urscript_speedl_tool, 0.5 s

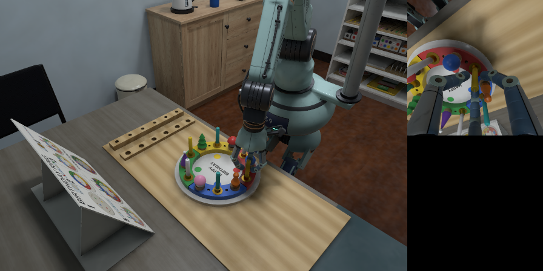R 137 642 647, 0 100 0, -29 0 -96, 23, tips 0 -20 146, 17 10 146, -17 10 146. Base. Camera 744, 0 63 78, 100 0 0

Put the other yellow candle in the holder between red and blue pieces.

speedl(in_tool([0.016, -0.086, -0.182, 0.00, 0.00, 0.00]), a=5)
rq_move(131)
set_thumb([0.000, -0.047, 0.000])
set_index([0.041, 0.023, 0.000])
set_middle([-0.040, 0.024, 0.000])
set_base([0.000, 0.000, 0.000])
